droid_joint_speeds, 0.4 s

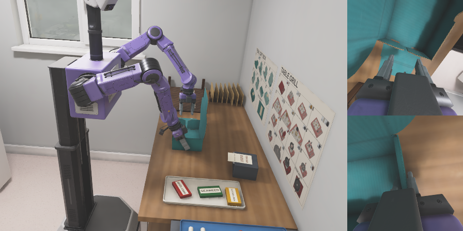R joints 114 -10 32 97 -100 -43 130, 522 -12 26, 52 -3 -85, 4 -100 5, 16. L joints 130 33 20 102 -34 -49 -36, 505 254 102, 2 -12 -99, -97 -24 1, 59. Torso joints 792. Base. Camera 498 -1323 835, -4 90 -43, 100 7 6

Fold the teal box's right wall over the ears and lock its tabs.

[-0.07, -0.03, -0.03, -0.06, -0.04, 0.01, 0.04, 0.85, 0.13, -0.12, -0.41, -0.03, 0.26, 0.15, 0.82, 0.44, -0.001, 0.000, 0.000, 0.000]
